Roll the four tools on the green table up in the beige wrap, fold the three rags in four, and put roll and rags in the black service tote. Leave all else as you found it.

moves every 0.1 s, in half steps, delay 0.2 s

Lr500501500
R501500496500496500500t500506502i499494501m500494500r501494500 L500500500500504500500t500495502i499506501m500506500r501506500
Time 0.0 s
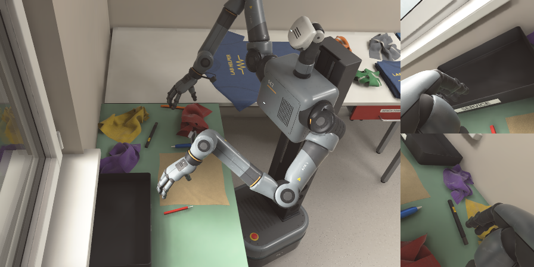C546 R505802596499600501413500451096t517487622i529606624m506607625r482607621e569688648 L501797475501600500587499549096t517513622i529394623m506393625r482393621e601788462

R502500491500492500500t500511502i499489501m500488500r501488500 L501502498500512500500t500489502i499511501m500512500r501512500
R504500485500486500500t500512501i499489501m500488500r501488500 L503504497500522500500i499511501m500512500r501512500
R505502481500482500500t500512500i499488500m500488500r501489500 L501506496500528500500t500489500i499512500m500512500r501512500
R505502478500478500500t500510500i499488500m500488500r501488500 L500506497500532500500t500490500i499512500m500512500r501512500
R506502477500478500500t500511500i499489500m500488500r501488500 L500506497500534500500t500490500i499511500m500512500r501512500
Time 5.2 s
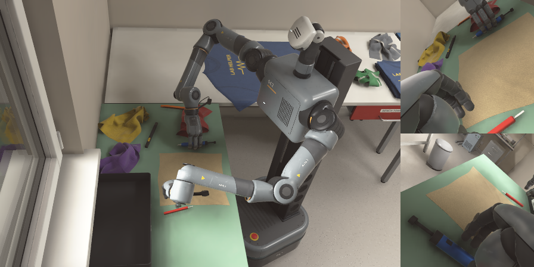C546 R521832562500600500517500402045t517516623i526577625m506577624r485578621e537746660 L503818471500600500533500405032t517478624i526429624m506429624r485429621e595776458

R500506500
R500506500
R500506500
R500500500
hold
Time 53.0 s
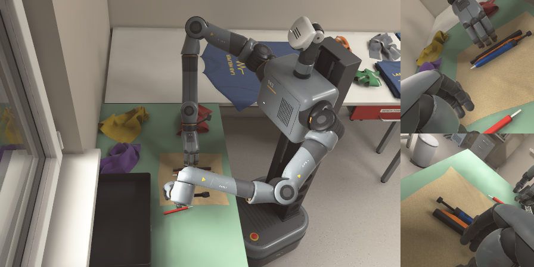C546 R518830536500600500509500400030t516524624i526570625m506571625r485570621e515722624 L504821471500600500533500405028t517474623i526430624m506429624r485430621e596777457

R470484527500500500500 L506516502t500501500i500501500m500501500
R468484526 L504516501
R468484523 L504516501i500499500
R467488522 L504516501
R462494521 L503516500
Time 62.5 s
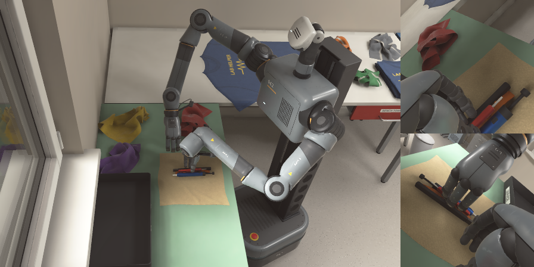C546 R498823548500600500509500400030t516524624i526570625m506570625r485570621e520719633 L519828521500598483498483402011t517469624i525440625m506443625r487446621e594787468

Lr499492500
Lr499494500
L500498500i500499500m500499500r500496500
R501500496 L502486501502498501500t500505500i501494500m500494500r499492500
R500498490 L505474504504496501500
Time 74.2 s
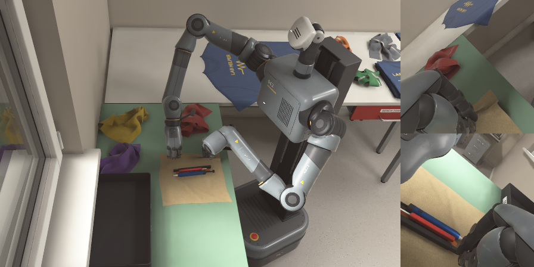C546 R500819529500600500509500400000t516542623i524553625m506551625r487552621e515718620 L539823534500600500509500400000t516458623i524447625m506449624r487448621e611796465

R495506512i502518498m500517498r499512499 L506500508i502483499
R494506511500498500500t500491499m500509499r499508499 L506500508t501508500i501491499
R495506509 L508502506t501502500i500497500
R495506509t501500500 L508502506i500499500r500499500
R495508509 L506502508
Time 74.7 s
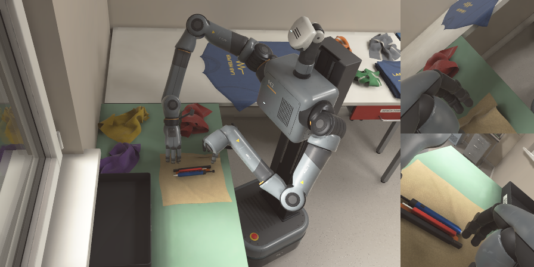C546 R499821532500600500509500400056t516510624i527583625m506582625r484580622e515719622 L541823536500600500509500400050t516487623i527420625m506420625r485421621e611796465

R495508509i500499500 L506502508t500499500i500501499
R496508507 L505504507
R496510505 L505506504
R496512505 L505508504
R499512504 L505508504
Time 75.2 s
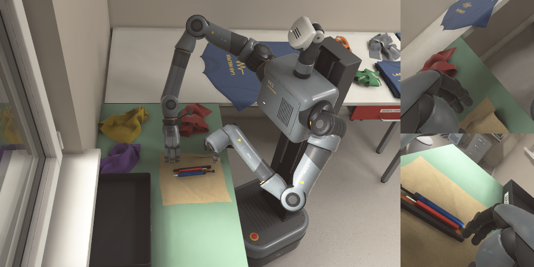C546 R497823534500600500510500400057t517510624i527583625m506584625r484584621e515721623 L542824538500600500509500400051t516487623i527420624m506419625r484420621e612797465

R499512504 L503508505
R498510506 L503508505
R499512504 L503510503
R499512502 L502512501
R500512500 L500512500
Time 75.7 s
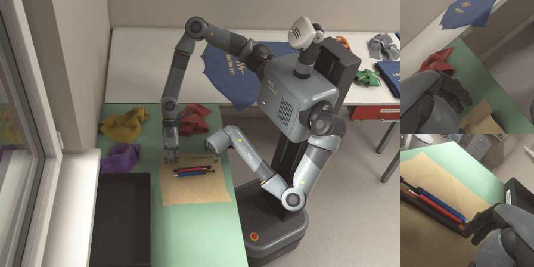C546 R497826536500600500510500400057t517510624i527583625m506584625r484584621e515723624 L543826539500600500509500400050t516487623i527420624m506419625r484420621e613798466

R500512500 L500512500
R500512500 L500512500
R500512500 L500512500
R502512501 L500510500
R502508501 L500506500
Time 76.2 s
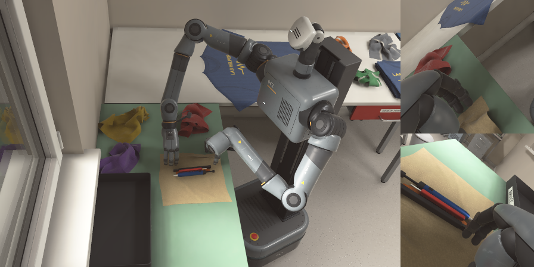C546 R496829536500600500510500400057t517510624i527583625m506584625r484584621e514726624 L544830539500600500509500400050t516487623i527420624m506419625r484420621e614799466

L502504501
hold
hold
R500500500
R500502500
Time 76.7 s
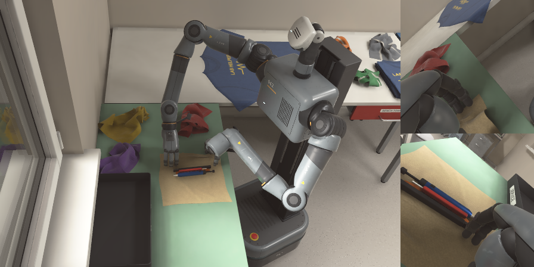C546 R497831536500600500510500400057t517510624i527583625m506584625r484584621e514727624 L544831539501600500509500400050t516487623i527420624m506419625r484420621e614799466

R500506500 L500504500
R500508500 L500508500
R500508500 L501508498
R500508500 L500506500
R500506500 L500506500
R500508500 L500508500
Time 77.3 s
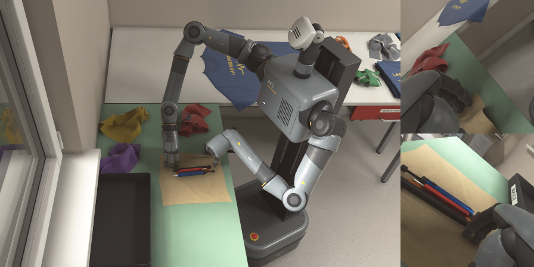C546 R497833536500600500510500400057t517510624i527583625m506584625r484584621e514728623 L544833539500600500509500400050t516487623i527420624m506419625r484420621e615799466

L500510497
L500508497i500499501
R499508502t500501500
hold
Rm500501500
Rt500502500
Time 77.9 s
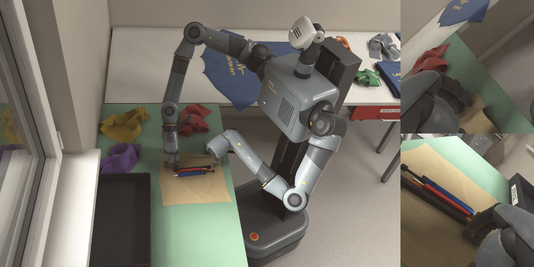C546 R497833536500600500510500400057t517509624i527583625m506583625r484584621e513729623 L544833539500600501509501400050t516487623i526421625m506420624r484420621e615799466

Li500498500
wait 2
Rt500505500i500497500m500496500r500496500 Lt500496500i500503500m500504500r500504500
Rt500510500i499491500m500491500r501491500 Lt500490500i499509500m500509500r501509500
Rt500512500i499489500m500488500r501488500 Lt501497500i500502500m500501500r500505500
Rt500512500i499490500m500490500r501493500 Lt501485498i499508499m500503499r500504500
Rt501505500m500495500r500495500 Lt502475494i499514497m500506498r500504500
Rt501503500m500498500r500497500 Lt503470491i499518496m500509498
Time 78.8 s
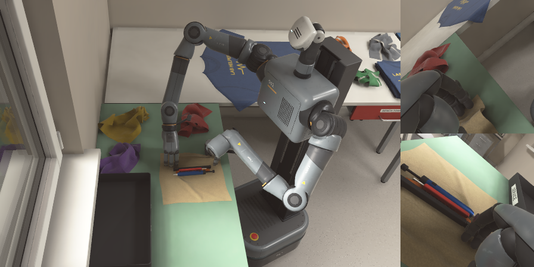C546 R497833536500600500509500400042t516516624i526575625m506574624r485574621e513729623 L544833540500600501509501400040t517481623i526425624m506425624r485426621e615799466

Rt501504500m500499500 Lt503477492i499515496m500509498r500505500
Lt501489496i499509498m500507499r501506500
Rt501508499i500494499m500498500r500495500 L498504499500500500500t500500501i500503500m500504500r501506500
Rt502518496i499488497m500495499r501493500 L500506500t499505503i500501501m500501501r500505500
R500506500t502522494i499486496m500493498 Lt499508504i500499502m500500502r500504500
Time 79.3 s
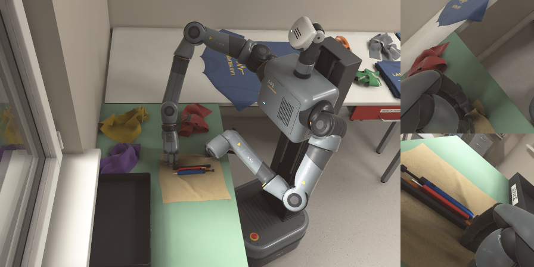C546 R497833536500600500509500400035t517520624i526571625m506570624r485570621e513728623 L544834539500600500509500400000t519454617i525440621m506436622r486434621e615799466

R500506500t501514497i499492498m500495499r500495500 Lt499509504i500498502r500504500
Rt500501500i500499500r500496500 L500508497t499508503i500497502m500499502
R499504502t499493503i500502502m500500501 Lr500503500
R499506502t499492503i500503502m500500501r500497500 L500508497t500505502i500496502
R499508502t499494502 Lt500505502
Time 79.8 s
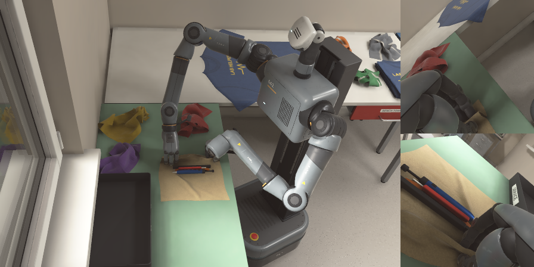C546 R497833536500600500510500400007t518537620i525559622m506563623r486562621e513729623 L544833540500600501509501400007t517462621i525442623m506437623r486440621e615799467

Rm500499501r500497500 L498508499
Rt499495502 Lt500505501r500501500
R499508502r500498500 Lm500500501
Lt499504501
Rr500499500 L500508497
Ri500500501r500499500 Lt499503501
hold
Rm500499501r500499500 L498508499
Rr500498500
hold
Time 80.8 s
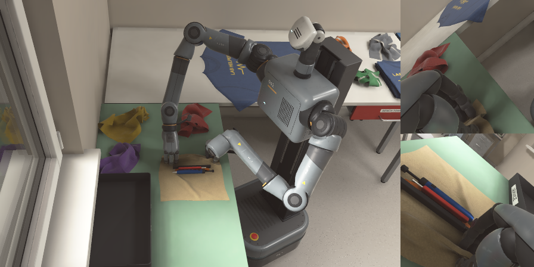C546 R497833536500600500510500400011t517533622i525560624m506562624r487557621e513729623 L544833540500600500509500400011t517466622i525440624m506437624r486442621e615799466

Rt500497501i500499500m500499500
Rt500501500i500497500m500498500 Lt500499500i500499500
Rt501511497i499492498m500495499 L500506497t501489497i500505499m500503499
R497508503t502522492i499487495m500492497r500499500 Lt502479492i499510496m500506498
Rt503526488i499485493m500491496r500498500 L498506499t503475489i499514495m500508497
Rt503522490i499487494 Lm500506498r500502500
Rr500498500 L498506499t503483492i499511496m500504499
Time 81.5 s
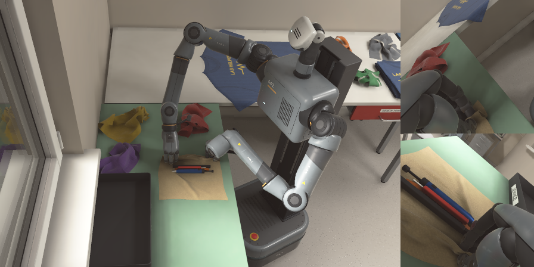C546 R497833536500600500510500400000t517540621i524554623m506555623r487554621e513729623 L544833539500600500509500400000t517457620i524444622m506441623r486442621e615799466

Ri499486494 Li499512495
Rt504520491i499485494m500495499r500498500 Lt504483492m500504499r500502500
R500508500 Lt504482492i499513495m500505498
hold
Rt504522490i499484493m500494497r500499500 Lr500501500
R499506502r500499500 Lt504482491i499514495m500505498r500501500
Rm500494498
Rr500499500 Lt504481491r500501500
R500508500i499483493 L500506500i499514494m500506498r500501500
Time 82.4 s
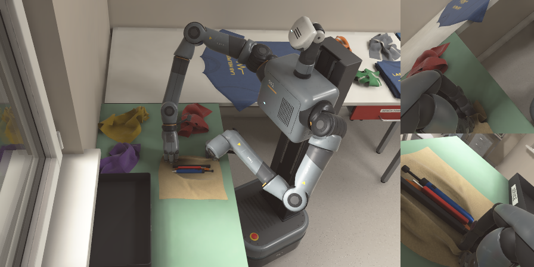C546 R497833536500600500510500400000t517542621i524554624m506553623r487550621e513729623 L544833539500600500509500400000t516455620i524444623m506444623r487446621e615799466

Rr500499500
R499508502t504523489m500494497 Li499515494r500501500
Ri499483493m500493497r500499500 Lt504480490r500501500
hold
R499508502t504524489r500499500 L498506499m500506497
R499504502i499483492 L498502499
R499498502r500499500 L500496497
R498490499t504525488 L500488497
R498482496i499482492m500492496 L500480497
R501478493500502500500 L501478496
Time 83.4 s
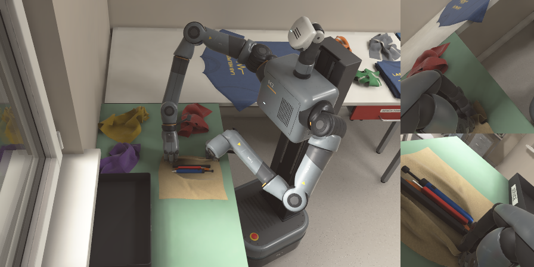C546 R497833536500600500510500400000t516541622i524553624m506552624r487549621e514729623 L544833539500600500509500400000t516455620i524444624m506444623r487447621e615799466

R503480490 L502482491
R502482488 L500484490
R500484487 L500484487
R500482487 L502484488
R500482487 L502484488
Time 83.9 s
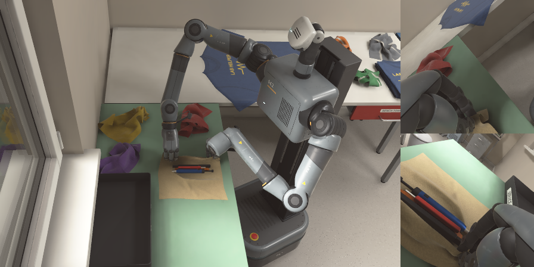C546 R497827533500600500509500400000t516541622i524553625m506552624r487548621e514725622 L544827537500600500509500400000t516455620i524444624m506444623r487447621e614798465

R503486484 L500486487
R501490483 L501490483
R501492480 L502494481
R501494480 L501494480
R501494480 L502492481
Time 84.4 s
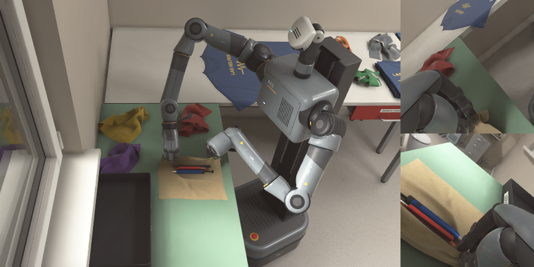C546 R497824530500600500509500400000t516541622i524553625m506552624r487548621e514722619 L544824534500600500509500400000t516455620i524444624m506444623r487447621e615796463

R501494483 L501494483
R501494486 L501496486
R500496490 L502498491
hold
L500500500
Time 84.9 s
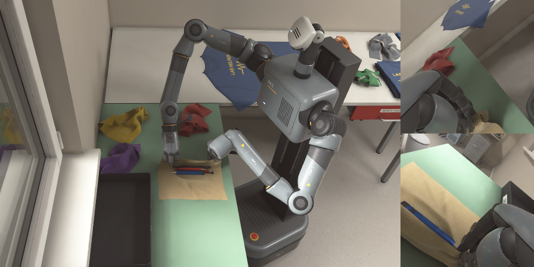C546 R497822524500600500509500400000t516541622i524553625m506552624r487548621e513721615 L545822529500600500509500400000t516455620i524444624m506444623r487447621e617795460

hold
hold
hold
hold
hold
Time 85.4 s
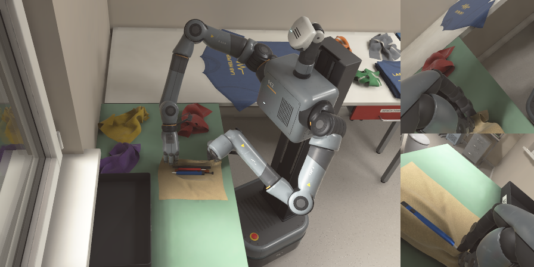C546 R497822524500600500509500400000t516541622i524553625m506552624r487548621e513721615 L545822528500600500509500400000t516455620i524444624m506444623r487447621e617795460

R501500496 L501498496
R500500490 L502498491
R500498484 L503498484
R502498481 L504498480499498502500
R502498478 L504498480
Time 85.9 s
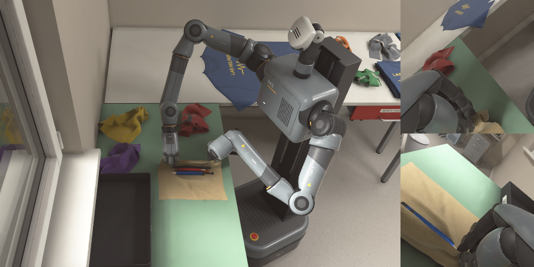C546 R497822523500600500509500400000t516541622i524553625m506552624r487548621e513721614 L545822527500600500509500400000t516455620i524444624m506444623r487447621e617795460

R501498480502498501500 L504498480
R501500480 L504500480
R501504480500500500500 L504504480
R501506480 L502506481
R501506480 L502506481
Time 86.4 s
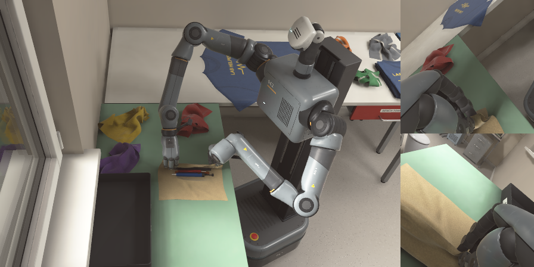C546 R497822517500600501509501400000t516541622i524553625m506552624r487548621e512720609 L546822522499600500510500400000t516455620i524444624m506444623r487447621e620794457

R502506481 L502506481
R502506481 L504506480
R502508481 L501508480
R502508481 L502508481
R501510483 L502510481
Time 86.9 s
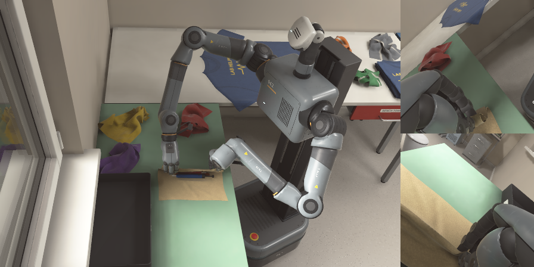C546 R498824512500600500509500400000t516541622i524553625m506552624r487548621e511722604 L546824516500600500510500400000t516455620i524444624m506444623r487447621e623793456

R500510484 L503510484
R500508487 L502508488
R502504491 L501504493
L501502496
R498500499
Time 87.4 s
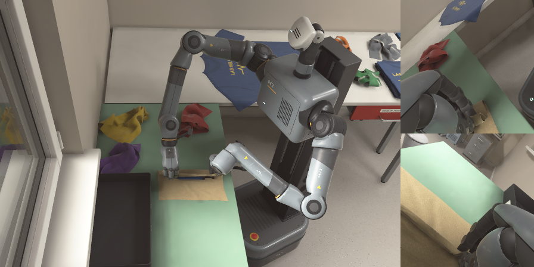C546 R498826508500600500509500400000t516541622i524553625m506552624r487548621e511725600 L547826512500600500510500400000t516455620i524444624m506444623r487447621e626793455

hold
R500500500
Lt504480491
R501498498t503514494i499491496m500500499r499506501 L498498499t503490496i499507497m500500499r500495501
Rt501493500i501509500m500512500r499516501 L500498497t501510502i501492500m500489501r499489500
R501498496t500478502i502519500m500520501r498524500 L501500496t500525503i502483501m500484501r498479500
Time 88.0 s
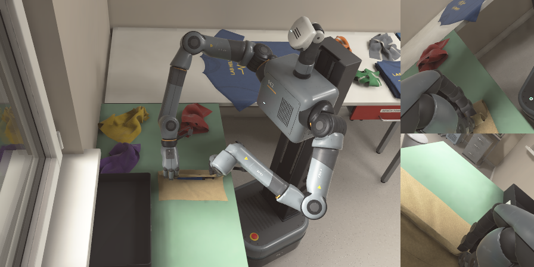C546 R498826507500600500509500400000t516541622i524553625m506552624r487548621e511725599 L547826512500600500510500400000t516455620i524444624m506444623r487447621e626793455

Rt501475502m500519501r498519500 L501500496500502500500t501528503i502481501m500482501
R501500496t500481502i502516500m500513501r499509499 Lt500520502i501487501m500489501
R501500496t500493500i501507500r499506499 L500498497t500508500r500495500
R501498496 L501498496t500502500m500499500
L501498496
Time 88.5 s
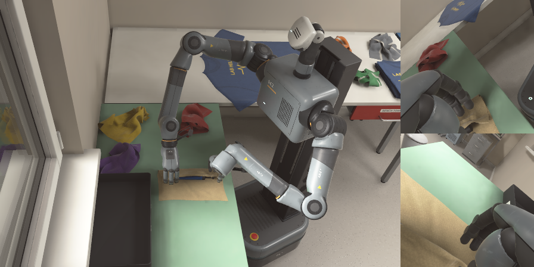C546 R498826506500600500509500400039t517518624i526573625m506574625r485572622e511725598 L547826511500600500509500400039t517481624i526425625m506425625r485426621e626792454

R501498496 L501500496
L500500497
R501500496 L500500497
R500500497 L500498497
hold
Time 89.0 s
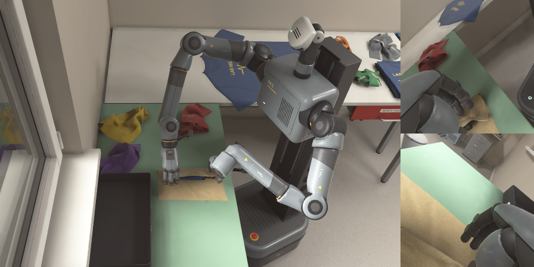C546 R498826505500600500509500400040t517518623i526575625m506575625r485575621e511725597 L547826510500600500509500400041t517482623i526425625m506425624r485425621e626792454

R500498500 L501500498
hold
hold
R503492505497500500500 L499488489501500498500
R508482512493500499500 L496476473
R515478520491500498500 L493470458
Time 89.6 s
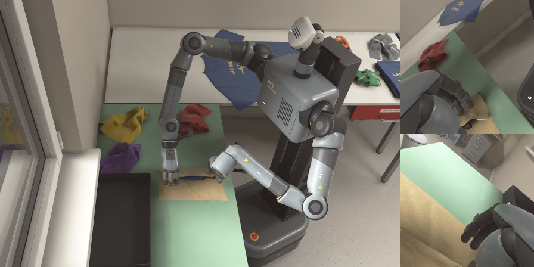C546 R498825505500600500509500400040t517518623i526575625m506575625r485575621e511725597 L547826509500600500509500400041t517482623i526425625m506425624r485425621e627792454

R517478527490500500500 L490472446
R518484525488500498500 L485482436
R518492525488500498500 L479492434
R520498526491500498500 L476496431
R520498526491500498500 L477496430
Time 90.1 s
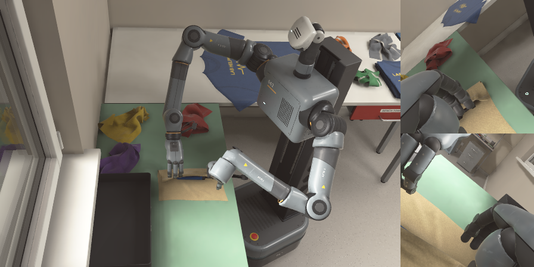C546 R502820510500600492509492401040t517518623i526575625m506575625r485575621e511725609 L545819497500600500509500400041t517482623i526425625m506425624r485425621e626787450

R521498525490500500500 L477496430
R521498525490500500500 L479498431
R521498525488500498500 L479498431
R523498526488500498500 L482500431
R526502529488500498500 L485504430
